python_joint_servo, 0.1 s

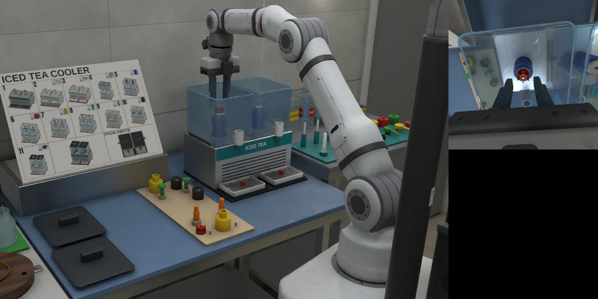R joints 16 40 56 0 83 -4, 696 -177 263, 1 0 -100, -20 -98 0, 35. Torso joints 387. Camera -405 960 691, 64 -68 -35, -72 -69 2
arm.servo_j([0.272, 0.697, 0.983, 0.000, 1.453, -0.073])
arm.gripper.move(0.035)
torso.move(0.387)

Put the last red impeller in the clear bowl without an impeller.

arm.servo_j([0.262, 0.699, 0.852, 0.000, 1.584, -0.072])
arm.gripper.move(0.038)
